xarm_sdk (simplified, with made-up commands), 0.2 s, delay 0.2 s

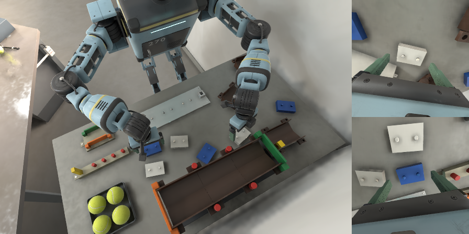R 586 -278 62, 0 0 -100, -7 -100 0, 104. L 684 116 57, 19 6 -98, -30 95 0, 104. Base. Camera 873 -221 794, -45 12 -89, 39 92 -7
right.set_servo_cartesian([586.3, -277.9, 61.9, -179.8, -0.2, -4.1])
right.set_gripper_position(804)
left.set_servo_cartesian([683.9, 115.9, 57.3, 179.9, 11.5, -162.6])
left.set_gripper_position(804)
base.move(0.0, 0.0, 0.0)

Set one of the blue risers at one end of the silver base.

right.set_servo_cartesian([583.0, -278.0, 21.6, -179.7, -0.2, -4.1])
left.set_servo_cartesian([683.3, 116.0, 22.0, 179.8, 11.5, -162.6])
